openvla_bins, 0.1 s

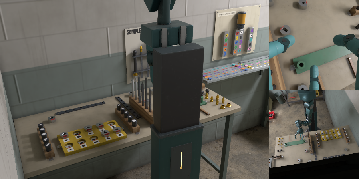R 196 -66 1912, 10 37 93, 96 22 -19, 79, tips 0 -48 153, 42 24 152, -41 24 153. Base. Camera 990, -3 -91 -42

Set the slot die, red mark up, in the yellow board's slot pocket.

132 150 123 109 135 140 137 128 128 128 128 128 128 128 128 128 128 128 128
